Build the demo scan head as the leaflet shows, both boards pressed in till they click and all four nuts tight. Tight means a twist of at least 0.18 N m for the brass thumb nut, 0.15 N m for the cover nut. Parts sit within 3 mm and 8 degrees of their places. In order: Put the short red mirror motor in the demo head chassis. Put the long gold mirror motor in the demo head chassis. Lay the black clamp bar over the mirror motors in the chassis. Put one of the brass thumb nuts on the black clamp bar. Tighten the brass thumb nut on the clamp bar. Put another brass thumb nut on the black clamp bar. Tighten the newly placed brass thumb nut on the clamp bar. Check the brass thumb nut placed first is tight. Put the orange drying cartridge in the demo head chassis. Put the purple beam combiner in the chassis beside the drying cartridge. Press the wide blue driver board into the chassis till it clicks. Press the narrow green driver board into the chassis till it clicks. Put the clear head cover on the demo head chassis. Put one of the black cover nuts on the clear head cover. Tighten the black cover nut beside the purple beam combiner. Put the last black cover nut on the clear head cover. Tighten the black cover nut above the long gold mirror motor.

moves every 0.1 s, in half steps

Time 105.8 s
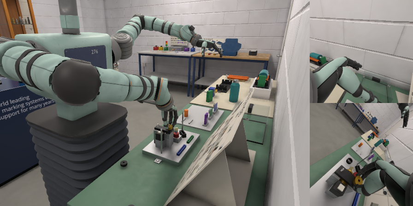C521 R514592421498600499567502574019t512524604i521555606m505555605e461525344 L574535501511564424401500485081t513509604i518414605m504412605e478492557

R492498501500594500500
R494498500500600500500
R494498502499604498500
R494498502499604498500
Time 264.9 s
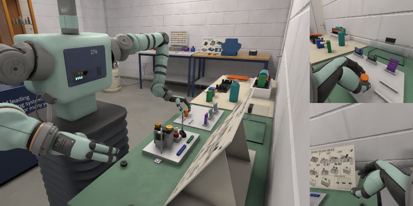C521 R473567344554557562575501434036t513515604i520563605m506563605e358544327 L542609497537564433412500452022t513478604i518444605m504444605e510517546

Lt500496500i500505500m500505500
Lt500501500i500505500m499500500
Lt500499500i500501500m500501500
Lt500495499i500502499m500502499
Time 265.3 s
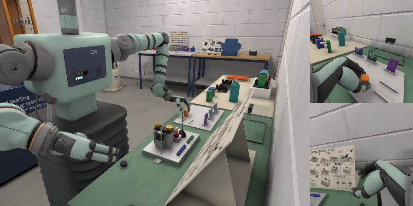C521 R473567344554557562575501434036t513515604i520563605m506563605e358544327 L542609497537564433412500452019t513479605i518447606m503446606e510517546

Lt501489497i500504498m500503498
Lt501488497i500506498m500504499
Lm500504499
L498486501i499507498
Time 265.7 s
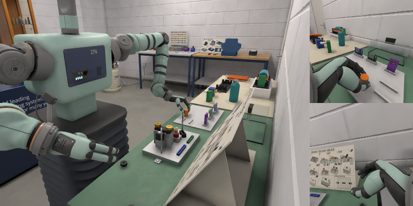C521 R473567344554557562575501434036t513515604i520563605m506563605e358544327 L542609497537564433412500452017t513476604i518447605m503447605e510517546

L498468501
L497462499
L496466495500502500500
L493476486498508501500
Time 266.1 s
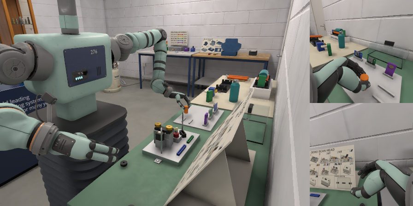C521 R473567344554557562575501434036t513515604i520563605m506563605e358544327 L542603497536565433412500453017t513476604i517448605m503447605e507512548

L486486473498514501500
L485492471500514500500
L486494473500514500500
L486494475500512500500
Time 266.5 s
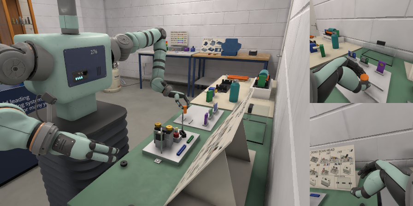C521 R473567344554557562575501434036t513515604i520563605m506563605e358544327 L539601490529564429408500462017t513476604i517448605m503447605e506511548

L486494475500512500500
L484496474500514500500
L483494472499516498500
L485494471499516498500
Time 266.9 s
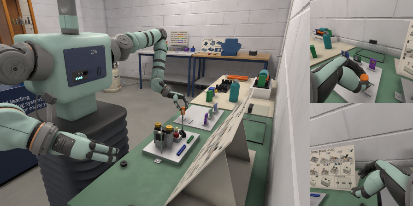C521 R473567344554557562575501434036t513515604i520563605m506563605e358544327 L536600484522564427404500472017t513476604i517448605m503447605e507512548

L485494471498514501500
L486494473498512501500
L486494475500512500500
L486494475500514500500
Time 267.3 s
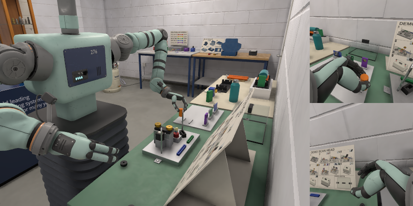C521 R473567344554557562575501434036t513515604i520563605m506563605e358544327 L533600478514564425402500481017t513476604i517448605m503447605e508513547

L486494475500514500500t499490497i500506498
L486496473500512500500
L486494473500512500500
L484494474500514500500
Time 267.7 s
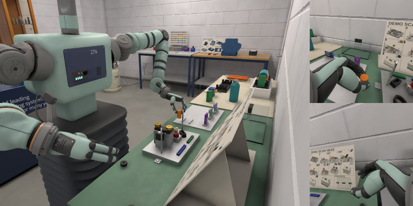C521 R473567344554557562575501434036t513515604i520563605m506563605e358544327 L530599472507564424400500491017t512476604i517448605m503447605e510514546

L483494472500516500500
L485494471500514500500
L485494471500514500500
L486494473500514500500
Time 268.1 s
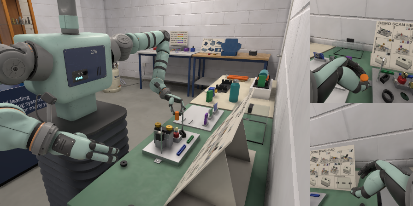C521 R473567344554557562575501434036t513515604i520563605m506563605e358544327 L526599466498564424400500502017t512476604i517448605m503447605e512515544

L487494477500512500500e513502484
L486494475498512501500e512504487
L486496475500512500500t501490497e511504489
L484496474500514500500
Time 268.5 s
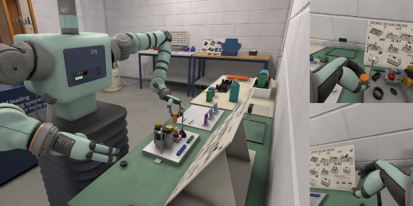C521 R473567344554557562575501434036t513515604i520563605m506563605e358544327 L523598460491564424401500512017t512476604i517448605m503447605e514516542

L485492471500514500500
L484494470500514500500
L484494468500516500500
L486496473500514500500
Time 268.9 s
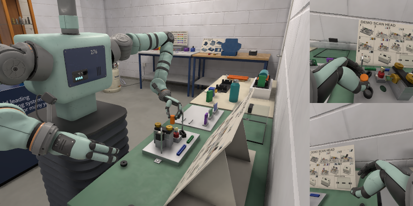C521 R473567344554557562575501434036t513515604i520563605m506563605e358544327 L520597454484564425402500521017t512476604i517448605m503447605e517517539

L488498479500510500500
L491506486500506500500
L496518495500504500500
L497516499
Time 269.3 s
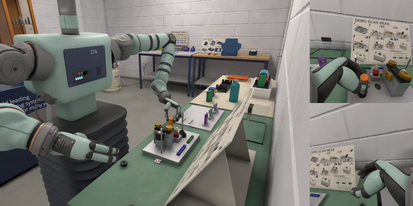C521 R473567344554557562575501434036t513515604i520563605m506563605e358544327 L518600449478565427404500528017t512476604i517448605m503447605e520519536

Lt502490498m500505498
hold
hold
hold
